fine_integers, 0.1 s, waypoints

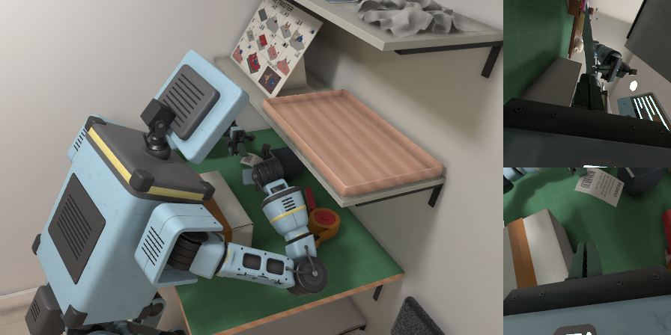R 449 -49 1010, 31 65 -69, 91 -42 1, 3. L 555 143 963, -28 -96 -6, 3 -7 100, 0. Base. Camera -289 -912 1861, 52 63 -58, 80 -60 7
44881,-4856,100966,-21521,-13856,-9325,329,55511,14344,96257,16219,-1921,-2549,28,0,0,0

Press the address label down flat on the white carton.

38088,-4439,100873,-19461,-17213,-7222,664,46943,11605,98097,15958,-5424,-6109,0,-6,14,7
